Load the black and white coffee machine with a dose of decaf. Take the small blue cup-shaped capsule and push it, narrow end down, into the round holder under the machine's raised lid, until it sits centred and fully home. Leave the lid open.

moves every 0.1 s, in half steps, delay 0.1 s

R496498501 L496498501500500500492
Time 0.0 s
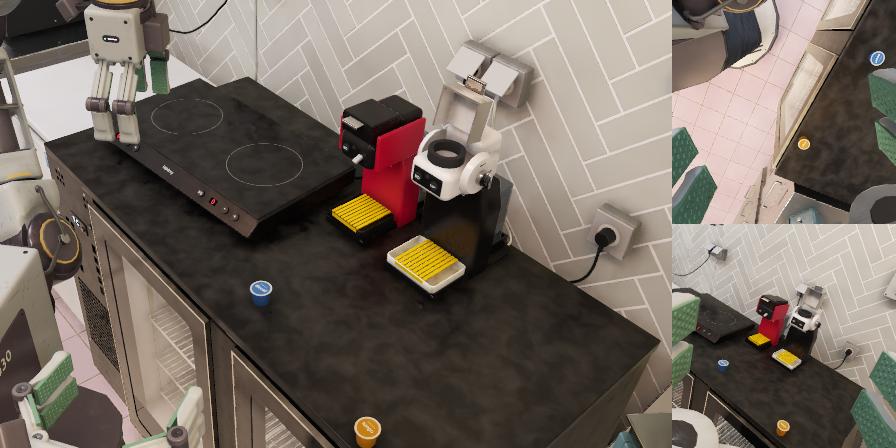C538 R462630350529507595596497471112e421708244 L443618448500600500510500599112e370610497

L499502504499496498500
L501510510497492497484e505512517
L504522520496484495500e508524535
L509532531494476493490e509536547
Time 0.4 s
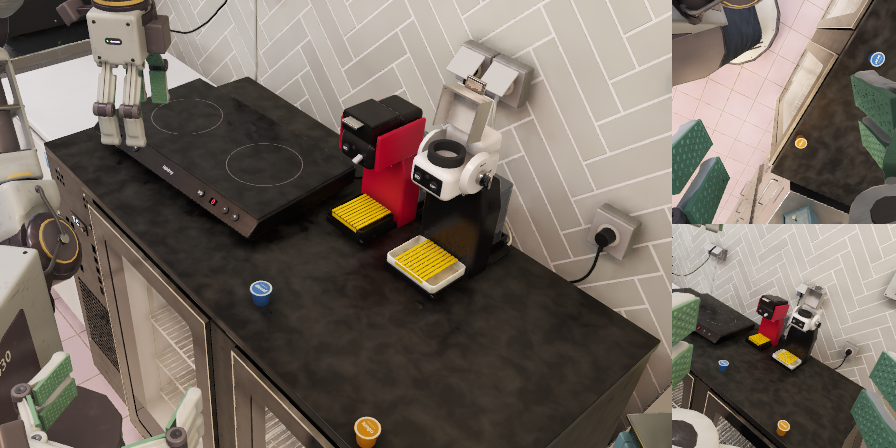C538 R462630350529507595596497471112e421708244 L444620449502600499506501600095e370611498

L510540537492470492500e514550558
L511544540492468492491e515560560
L513548540492466492500e501558548
L513548540490464493491e485554533
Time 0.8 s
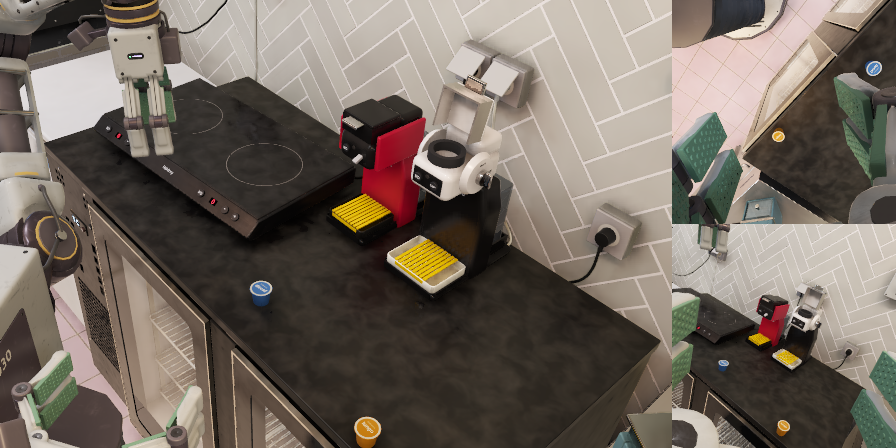C538 R462630351529507595596497471112e421708244 L447630457508599494483508598078e372622510

L513546538489464491500e477552527
L513546538490466493500e475550522
L511546538488466493500e471548514
L513546540486466494500e465548510
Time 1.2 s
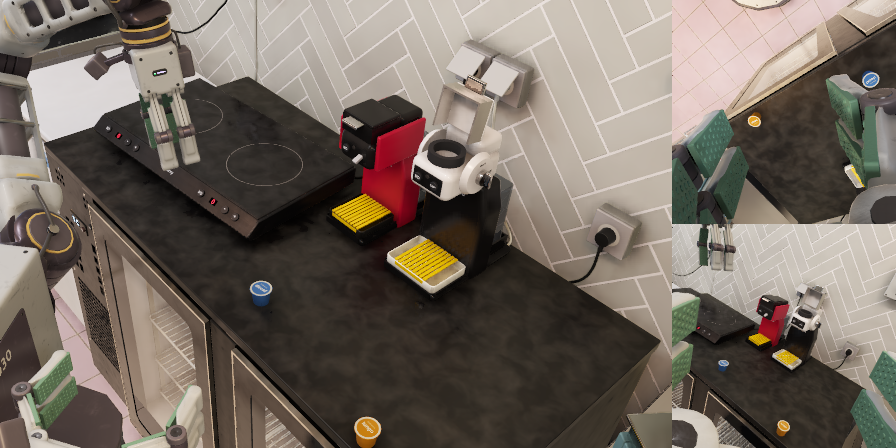C538 R462630351529507595596497471112e421708244 L451641466516598488458518589070e367634517

L513546540486466494500
L513546540486464496500
L513546538486466496500
L513546538486466496500
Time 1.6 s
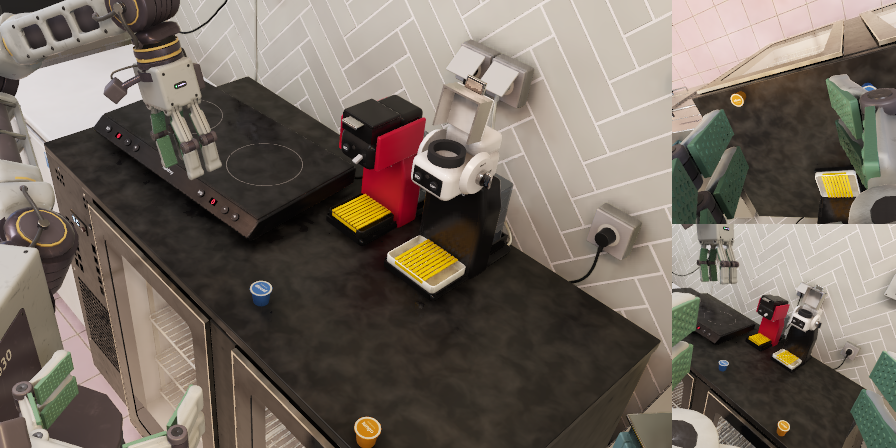C538 R462630351529507595596497471112e421708244 L454652475524595482437529572070e359645518

L513546538484466496500e468544499
L511546540482466497500e478550502
L513546540482468497500e483554505
L513546540482468497500e490560507
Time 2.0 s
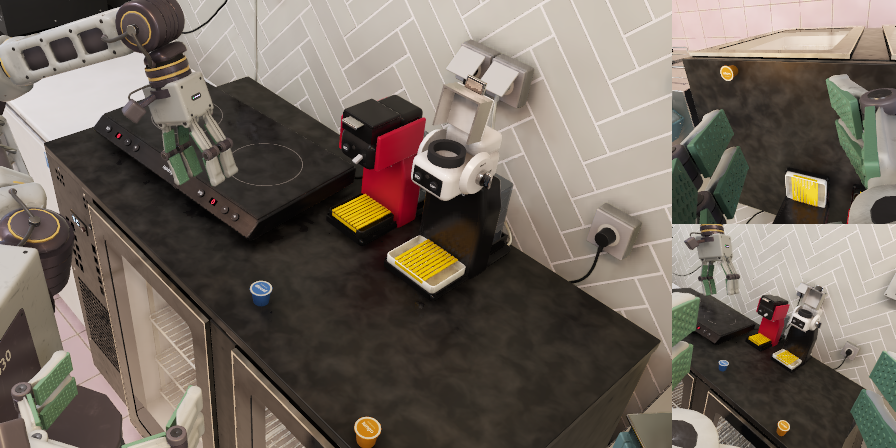C538 R462630351529507595596497471112e421708244 L457663484532592477422539549070e352654517

L513546538483468499500e486552502
L513546538481468499500e485550498
L513546538481468499500e481542493
L515544537479468500500e472516483
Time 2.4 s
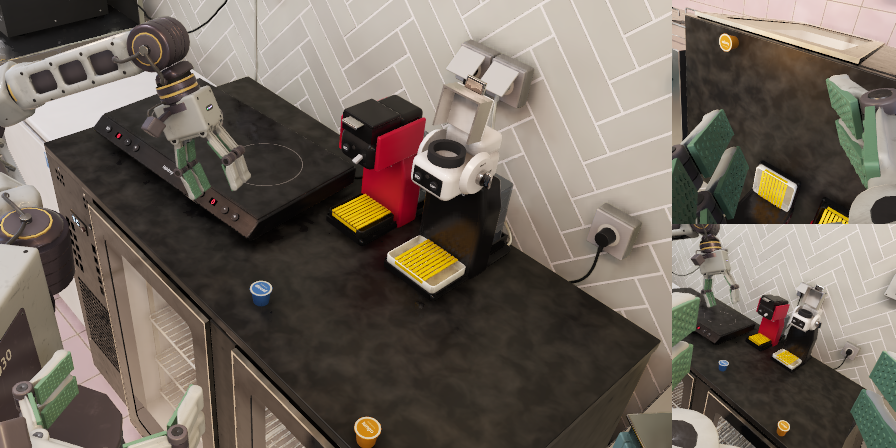C538 R462630351529507595596497471112e421708244 L461674493539587472414546522070e348667518

L513544538479470500500e468492474
L513546538479470500500
L512548536477470500500
L512548534475470501500
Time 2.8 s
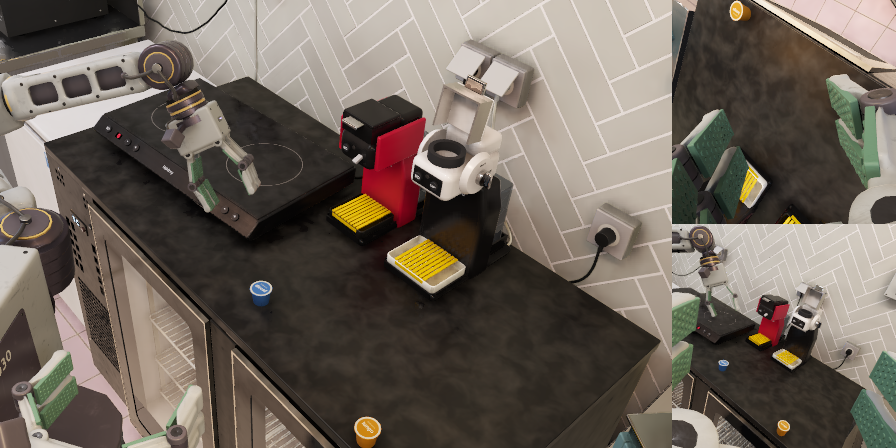C538 R462630351529507595596497471112e421708244 L464685501546582467412547494070e342668513

L512550534476470503500
L511550532476472503500
L508552529476474503500
L507554525476474503500
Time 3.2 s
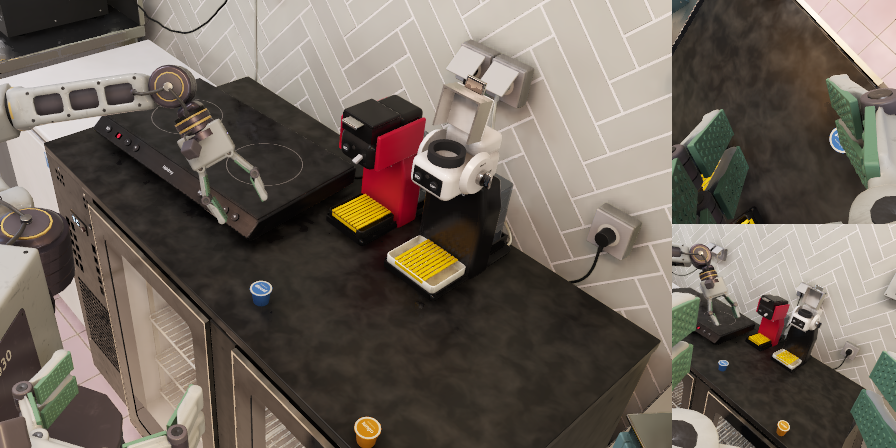C538 R462630351529507595596497471112e421708244 L467698509553576462416541466070e340669511

L508556523474472503500
L508556521474474503500
L505558517474474503500e500516500
L504558513472476504500
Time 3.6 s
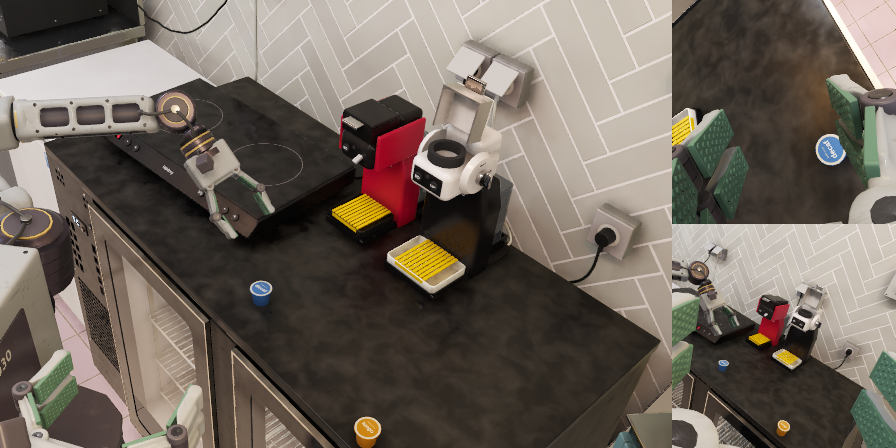C538 R462630351529507595596497471112e421708244 L470711514559570459424530443070e339670510

L503560510472476504500
L502560508471476506500
L500556506473478506500
L499550502476482505500
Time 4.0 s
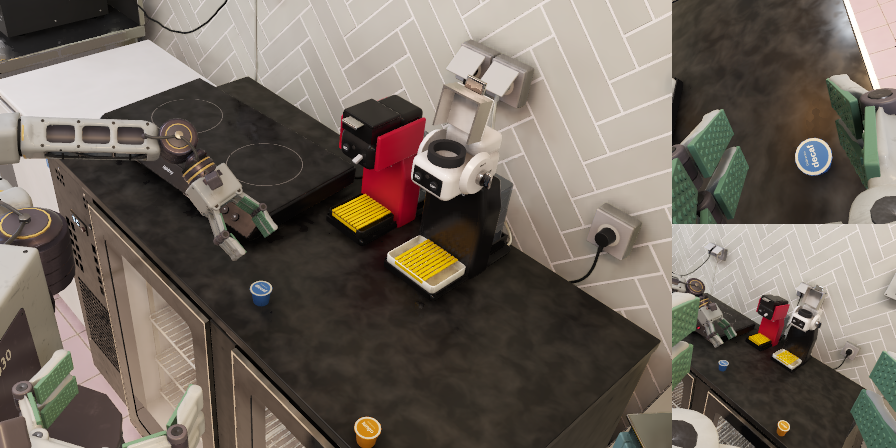C538 R462630351529507595596497471112e421708244 L470725517564562455435512425070e339674510

L499538498480486504500
L499526498486490502500
L498512499
L496502499498498501500
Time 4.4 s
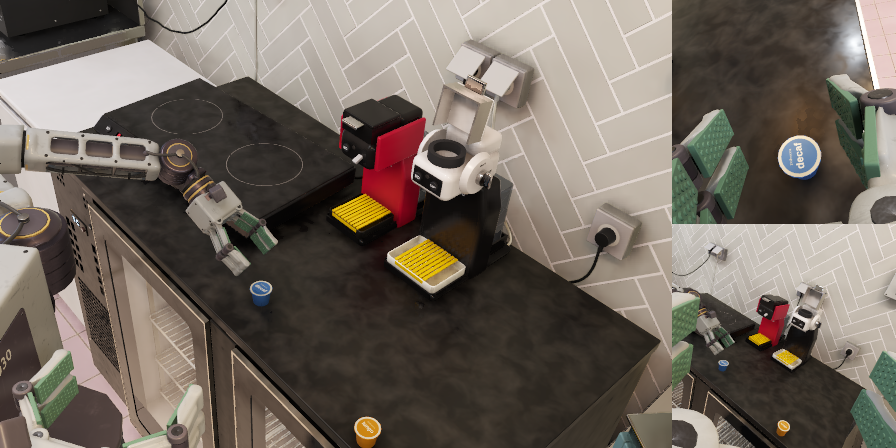C538 R462630351529507595596497471112e421708244 L471734517567557453443500418070e339677511

hold
hold
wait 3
L497494497
hold
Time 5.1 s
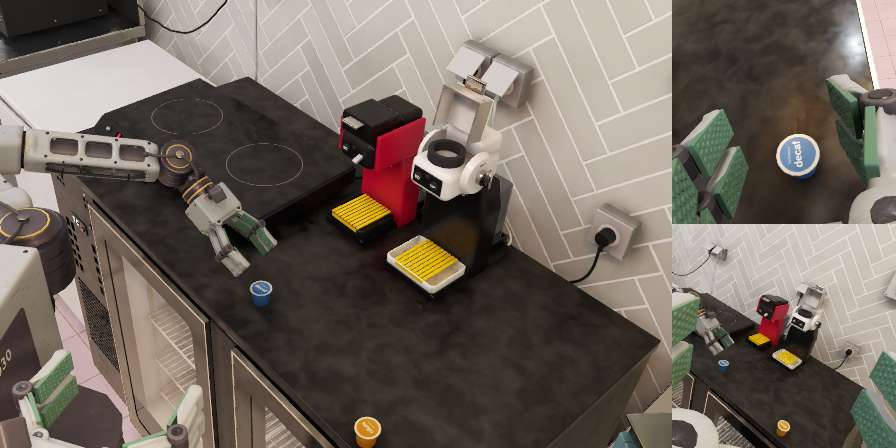C538 R462630351529507595596497471112e421708244 L470734517567557453443500418070e339677511

hold
L498496499
hold
L499498498
L505510495
L512524492e512510511
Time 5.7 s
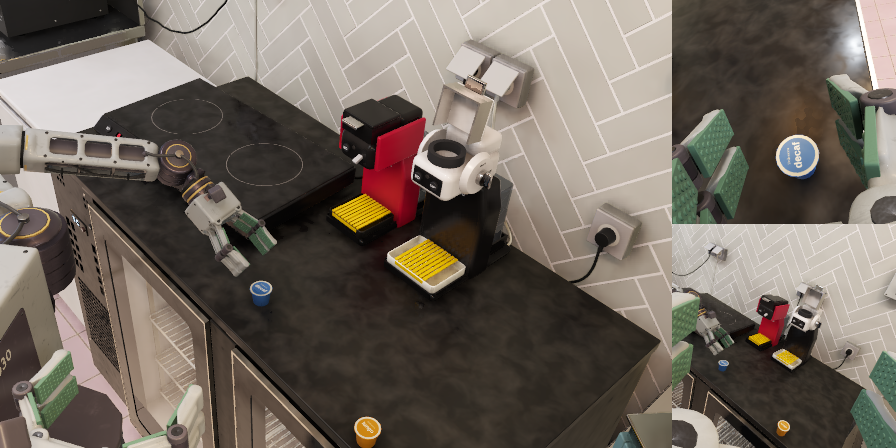C538 R462630351529507595596497471112e421708244 L470734517567557453443500418070e339677511

L518538491e521520517
L520546490500500500492
L514542492
R498498499 L507532494
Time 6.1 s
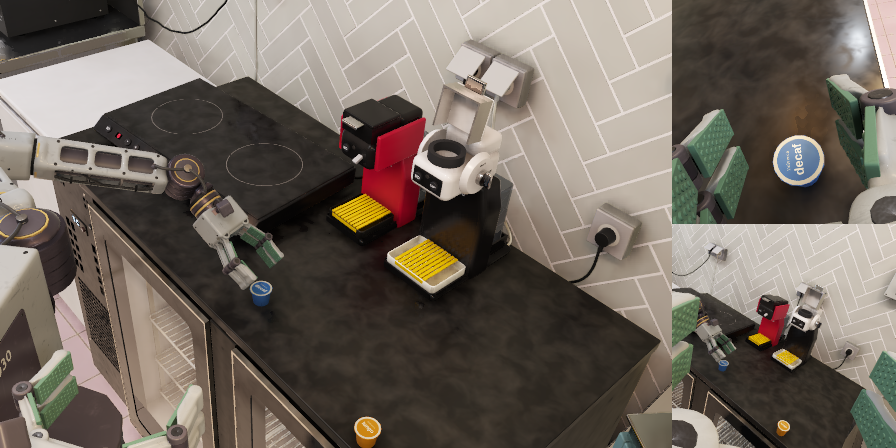C538 R462629351529507595596497471112e421708244 L474742515567557453443500418069e343680514

L501522496
L499516496
hold
L498502499
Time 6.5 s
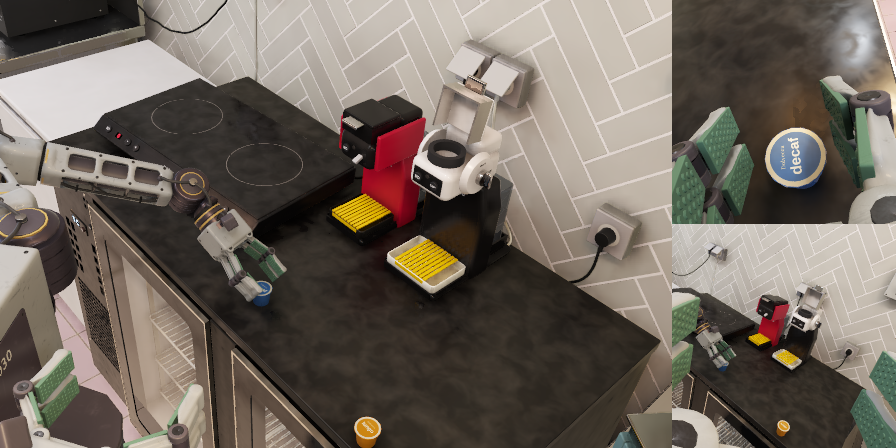C538 R462629351529507595596497471112e421708244 L476748514567557453443500418062e345682516

L498498499502500499478
hold
hold
hold
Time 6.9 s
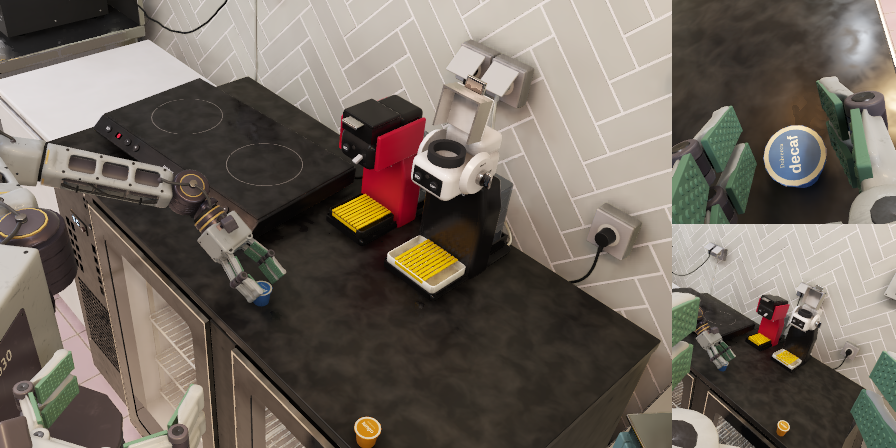C538 R462630351529507595596497471112e421708244 L476749514568557453443500418050e345682516

hold
hold
L498484499
L499466498
L506448498501498502500
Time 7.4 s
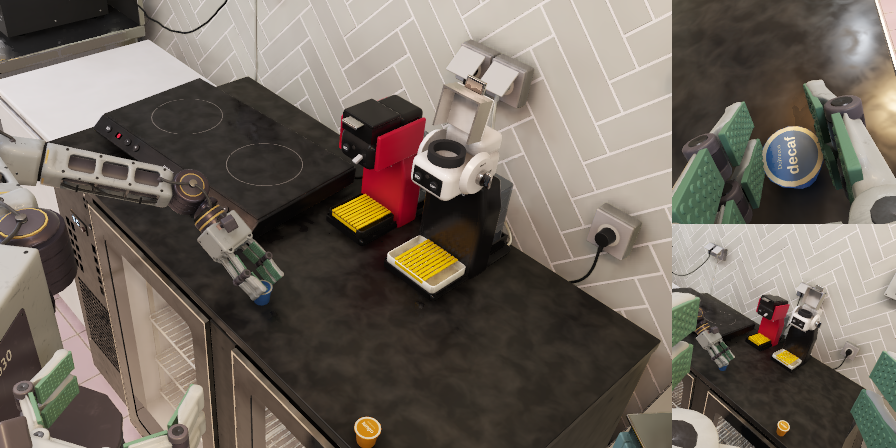C538 R462630351529507595596497471112e421708244 L476748514568557453443500418040e345682515

L512432499501492504500e500474500
L524422497502480506500e502454499
L534418501502470508500
L539424499502470508500
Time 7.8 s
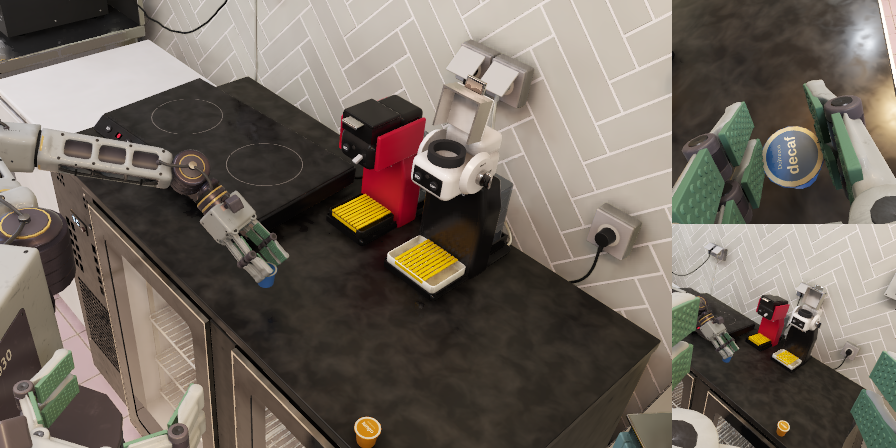C538 R462629351529507595596497471112e421708244 L479734514569560459450499414040e344674515

L541430499502470506500
L539440499502472506500
L537446500501474504500e533438505
L537448498501476502500e529458506
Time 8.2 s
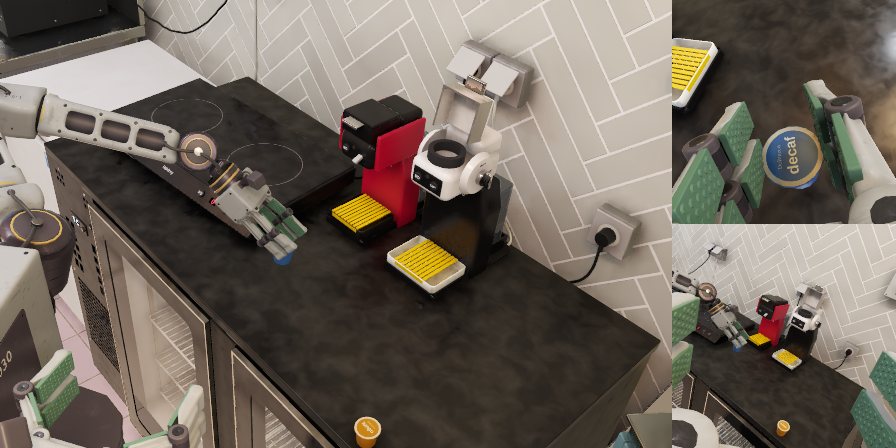C538 R462630351529507595596497471112e422708244 L489720515573564477470499405040e350655516

L535448500501476502500e529462506
L535450500501476502500e536452502
L537450500501474502500e543434496
L539450499502474501500
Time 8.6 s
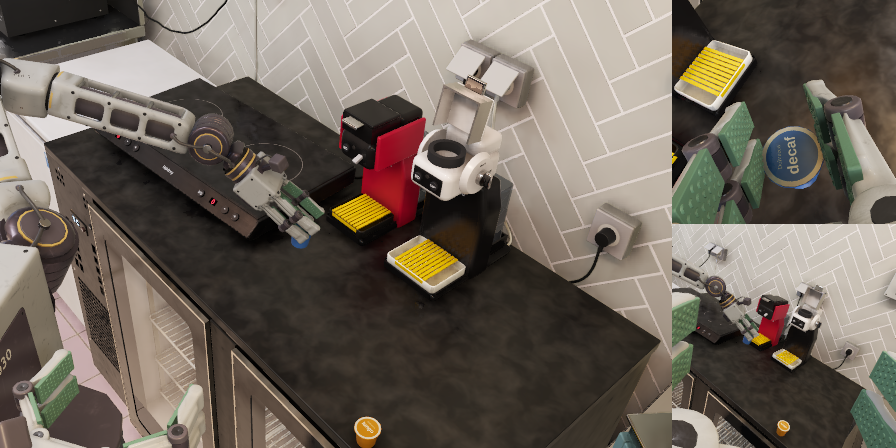C538 R462630351529507595596497471112e421708244 L497709515574566490488499401040e357645517

L539446499502474499500
L539446499500474500500
L541444499499474498500e544470500
L544440500501472498500e542496515
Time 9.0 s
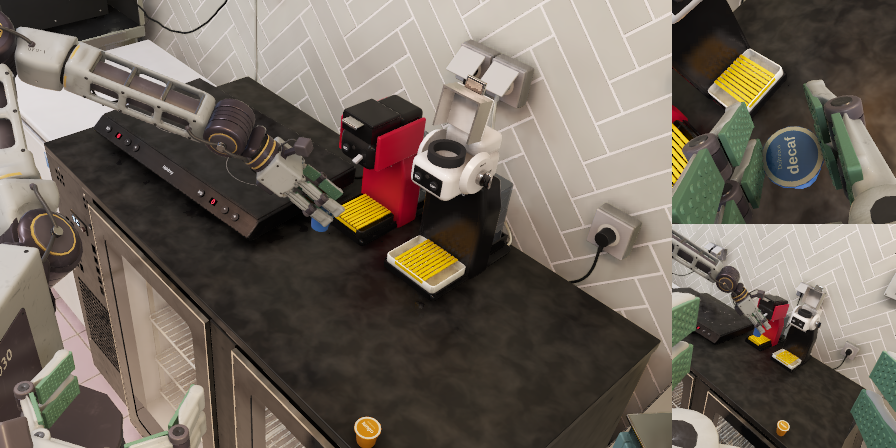C538 R462630351529507595596497471112e421708244 L507698515574567506507500400040e367630514

L547436503501470498500e550496517
L551434504503466495500e564488513
L555432505503464495500e574486510
L556436507502468493500e576494512
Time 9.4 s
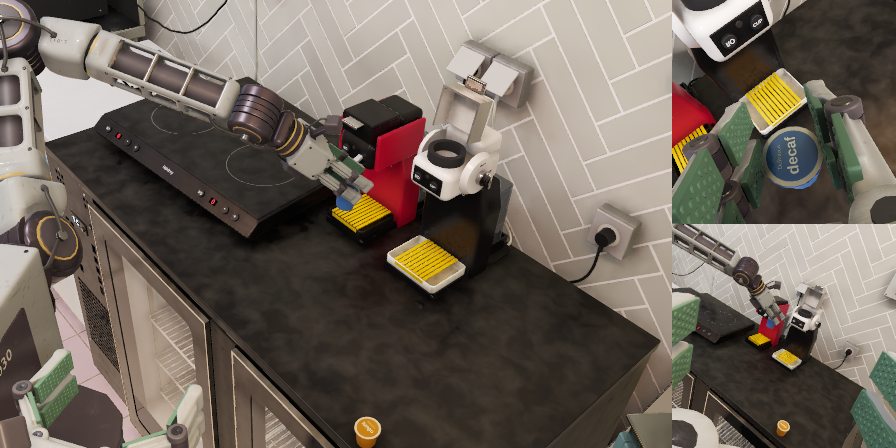C538 R462629351529507595596497471112e421708244 L518685515572566523530501405040e378628517

L555440510502470493500e575504516
L550446515504472493500e574508512
L549452519504474493500e575520516
L548458522504476493500e576530518
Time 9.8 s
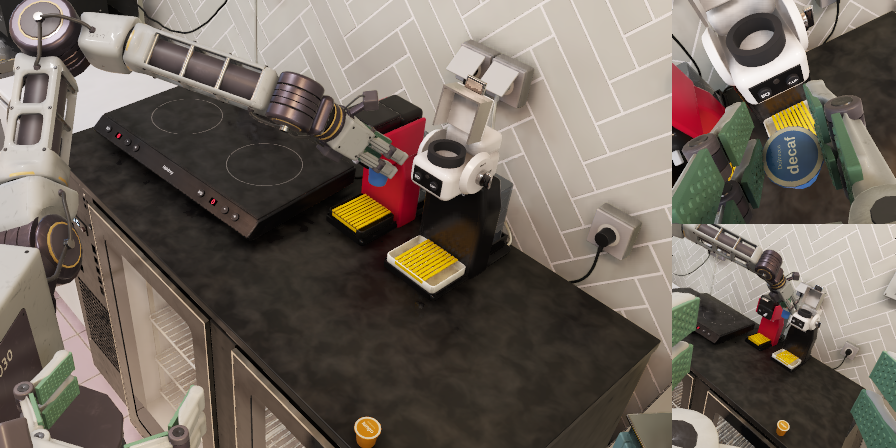C538 R462630351529507595596497471112e421708244 L531672518567562541552502414040e395627520

L550462530502478493500e569510503
L547470533502482493500
L536478525
L521486517
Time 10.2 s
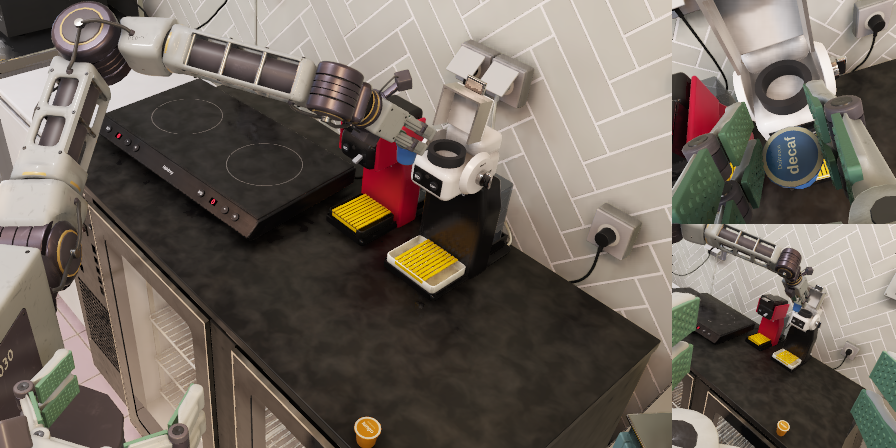C538 R462630351529507595596497471112e421708244 L542665524561559553566500425040e409629520

L507490509501500498500
hold
hold
hold
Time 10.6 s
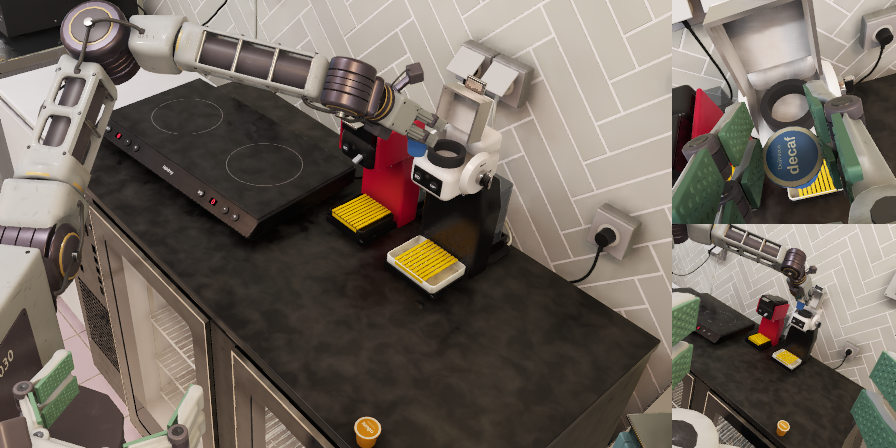C538 R462630351529507595596497471112e421708244 L546663527561557555567500425040e412629519

L508500506
L519502517
L532502531
L540504539
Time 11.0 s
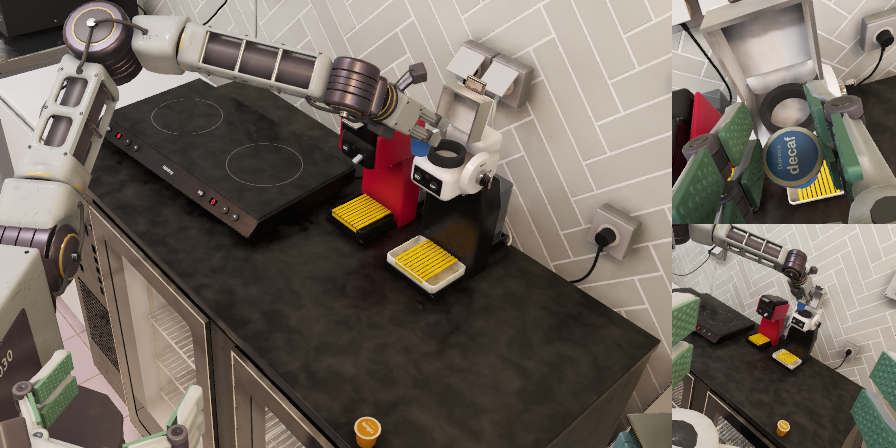C538 R462630351529507595596497471112e421708244 L548664529561557555566500425040e414629519

L547504543
L547504541
L536510533
L525518524
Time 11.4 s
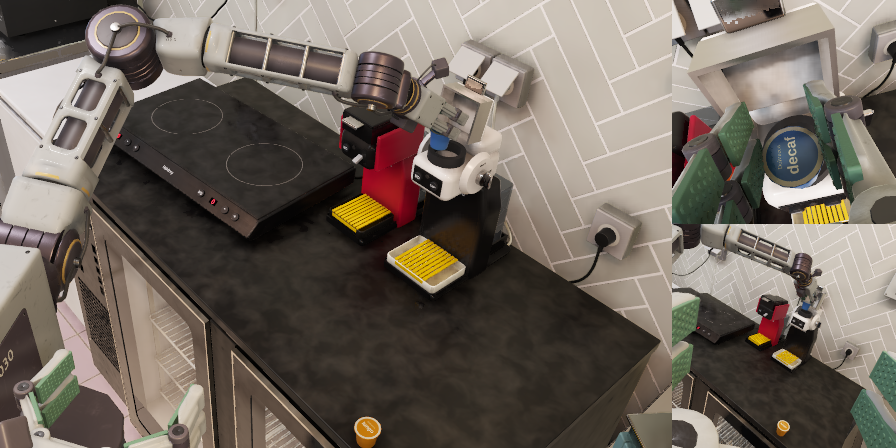C538 R462630351529507595596497471112e421708244 L559666538561558555567500425040e422629517

L512520511
L501516502
L498516499
L498516499
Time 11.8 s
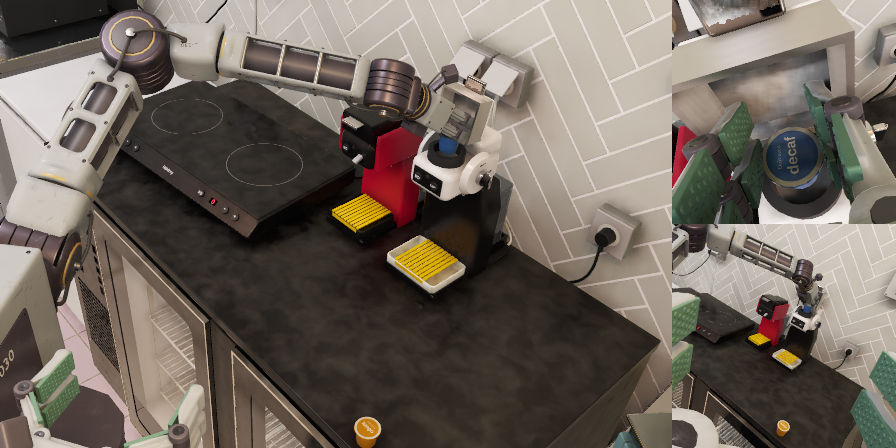C538 R462630351529507595596497471112e421708244 L563671542561557555566500425040e426631517

L498516499
L495514497
L495508497
hold
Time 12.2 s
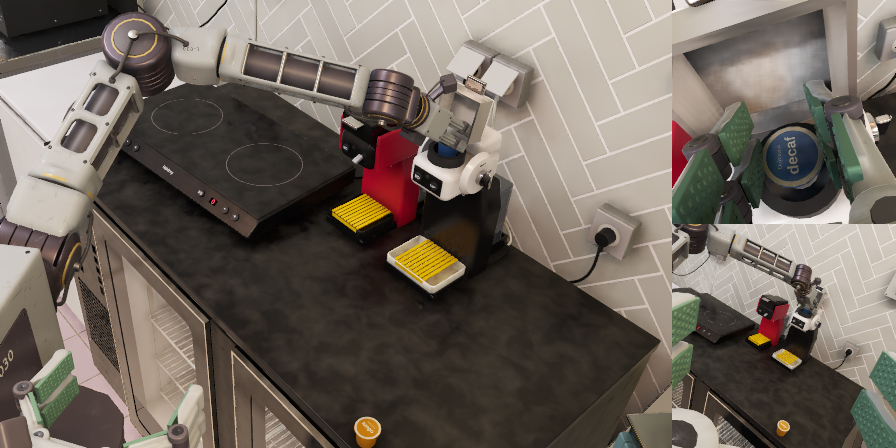C538 R462630351529507595596497471112e421708244 L563675542561557555566500425041e426632517

hold
hold
L498500499498500501505
hold
hold
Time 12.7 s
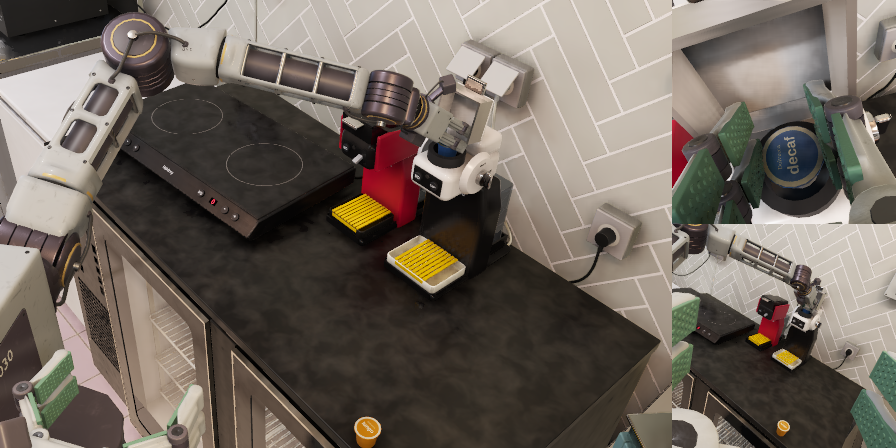C538 R462630351529507595596497471112e421708244 L562675542561557554566500425040e426632518

hold
hold
hold
L496490499
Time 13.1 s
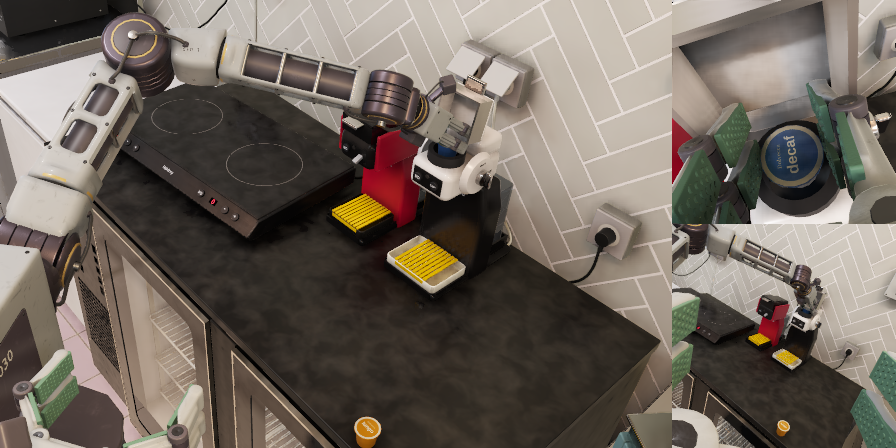C538 R462630351529507595596497471112e421708244 L562676542561558554566500425045e426632518

L495478497
L492464494
L487450489
L470448475
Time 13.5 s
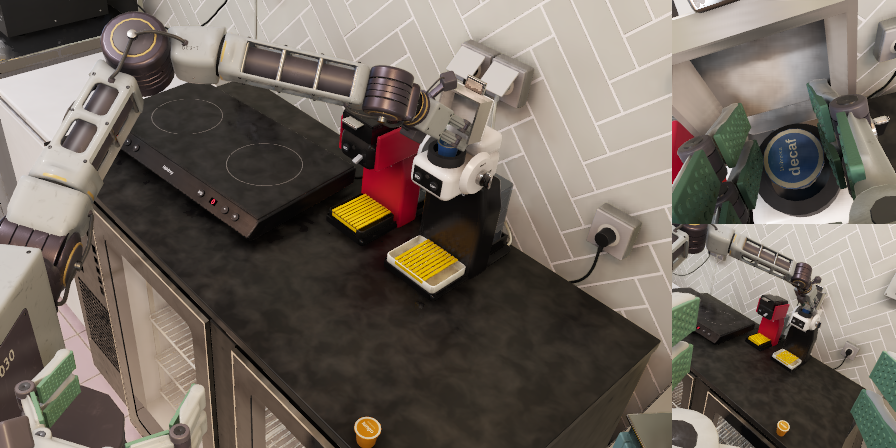C538 R462630351529507595596497471112e421708244 L562673542561558554566500425045e425631517

L453452459
L438460449502500499540
L430470443501500502540
L432478442501500502540
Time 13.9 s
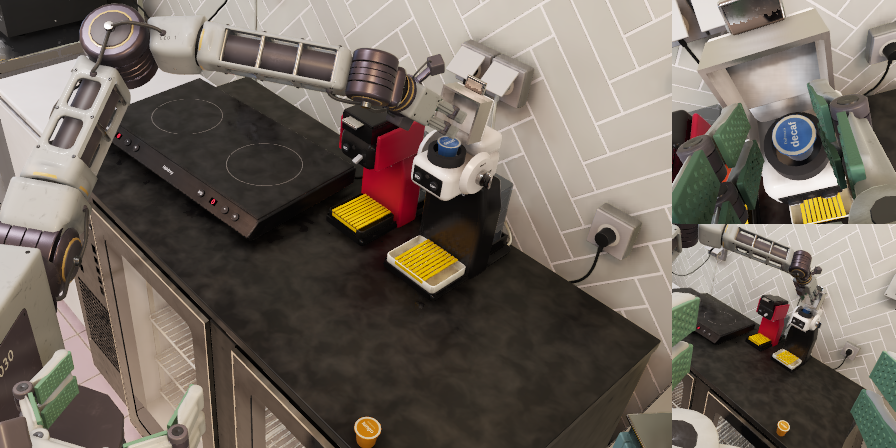C538 R462630351529507595596497471112e421708244 L553663534562557554566500425047e417629518

L437482447500500500540
L448486456500498500533
L462490469
L478494481
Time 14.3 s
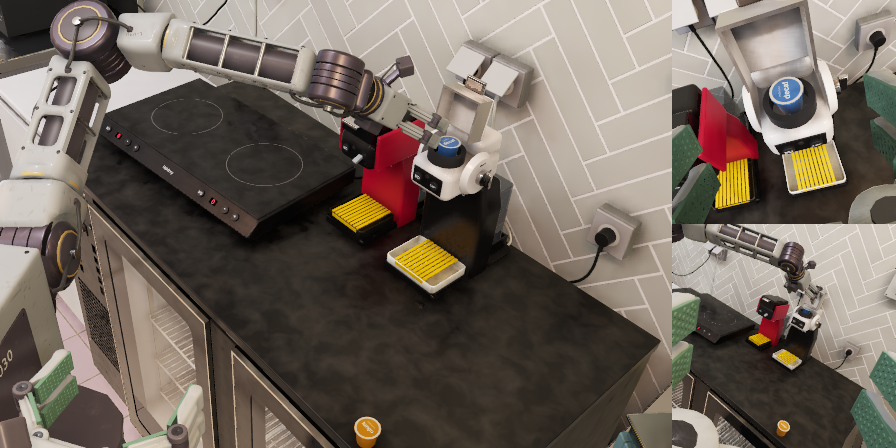C538 R462629351529507595596497471112e421708244 L541659523562557554566499425112e407629520

L490496493
hold
hold
hold
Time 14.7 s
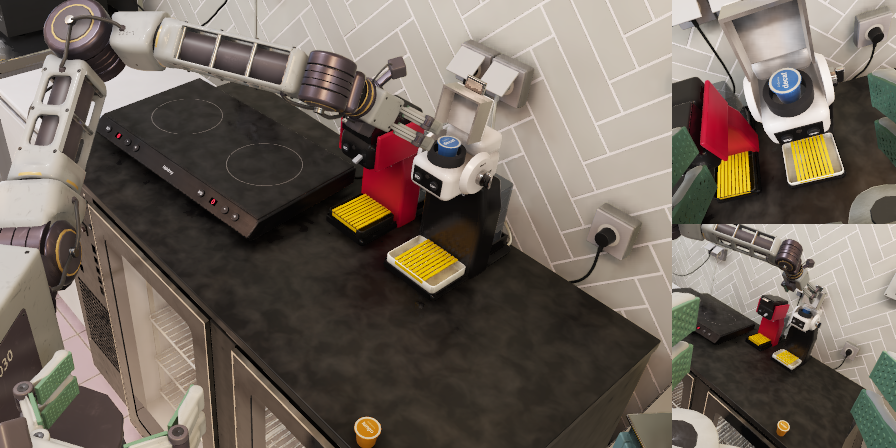C538 R462630351529507595596497471112e421708244 L538658520562557555566500425112e406628520

hold
hold
L495496497
hold
hold
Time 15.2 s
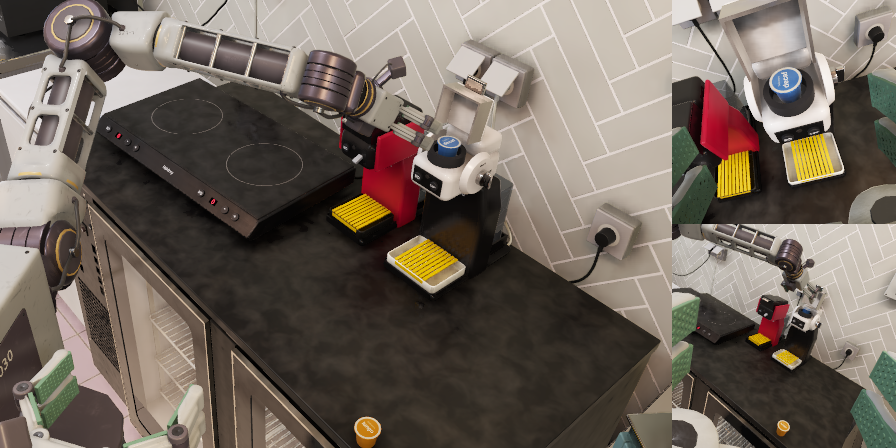C538 R462630351529507595596497471112e421708244 L538658520561557555567500425112e406628520

hold
hold
hold
hold
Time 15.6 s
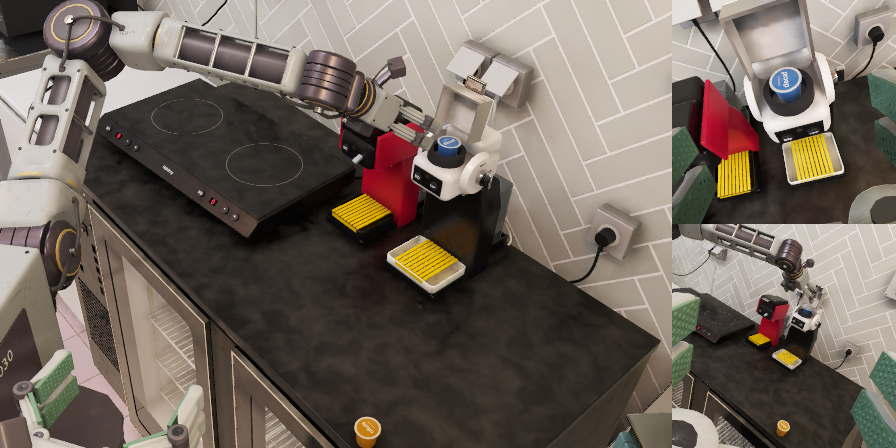C538 R462630351529507595596497471112e421708244 L538658520561557555567500425112e406628520

hold
hold
hold
hold
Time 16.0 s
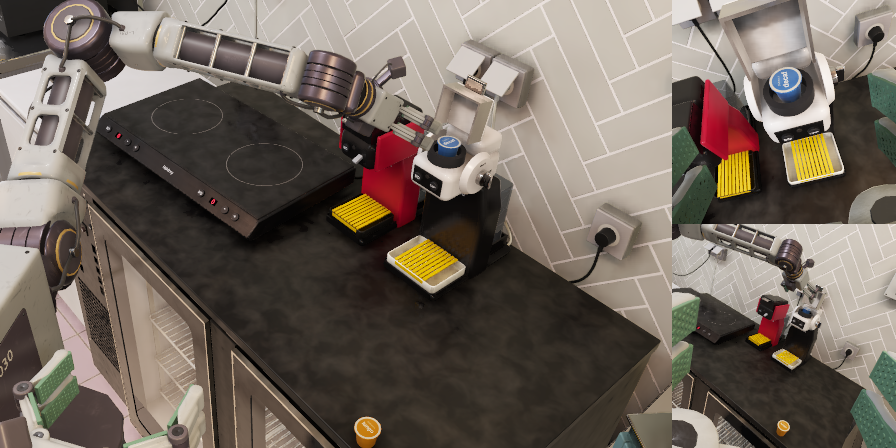C538 R462630351529507595596497471112e421708244 L538658520561557555567500425112e406628520

done
